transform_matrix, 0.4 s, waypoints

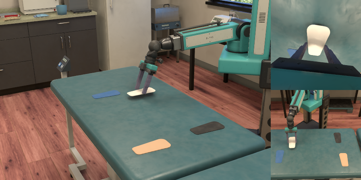R 577 363 41, 25 28 -93, -73 68 0, 76. Camera -41 2218 799, 31 -88 -36, -95 -32 -3
matrix: -0.629 -0.735 0.254 0.577 -0.681 0.678 0.276 0.363 -0.375 0.001 -0.927 0.041; gripper: 0.076

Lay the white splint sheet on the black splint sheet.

matrix: -0.635 -0.728 0.258 0.477 -0.675 0.686 0.272 0.457 -0.375 -0.001 -0.927 0.052; gripper: 0.071
